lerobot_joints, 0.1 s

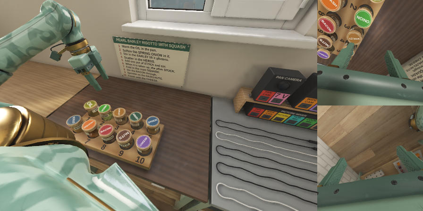R joints 58 115 -129 101 116 -14 -36, 29 -605 729, 0 -1 -100, -1 100 -1, 110. L joints 114 107 -82 117 148 -125 5, 316 492 1041, 13 -17 -98, 79 62 0, 68. Torso joints 276. Base. Head 40 45. Camera 154 52 1313, 54 45 -71, 64 -77 0
{"right_j1.pos": 58.2, "right_j2.pos": 115.0, "right_j3.pos": -128.8, "right_j4.pos": 101.5, "right_j5.pos": 116.2, "right_j6.pos": -14.1, "right_j7.pos": -35.9, "right_grip.pos": 100, "left_j1.pos": 113.7, "left_j2.pos": 107.4, "left_j3.pos": -82.5, "left_j4.pos": 117.0, "left_j5.pos": 148.5, "left_j6.pos": -125.4, "left_j7.pos": 4.7, "left_grip.pos": 62, "t1.pos": 276.0, "forward.pos": 0.0, "left.pos": 0.0, "turn_left.pos": 0.0, "pan.pos": 40.1, "tilt.pos": 45.1}

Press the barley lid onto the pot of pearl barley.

{"done": true}
